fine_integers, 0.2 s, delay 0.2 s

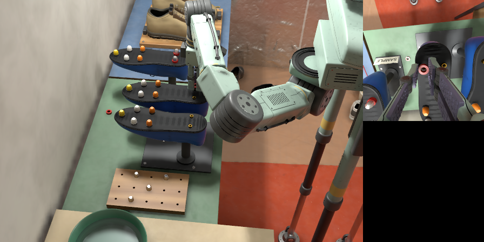R 553 -71 959, 0 0 -100, 9 100 0, 18. Base. Camera 467 1027 1869, 9 -71 -70, -99 -12 0
55287,-7094,95921,-1412,-31371,22,1848,0,0,0

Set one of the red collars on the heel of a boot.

55284,-7101,95009,-1404,-31384,26,1516,-10,6,0
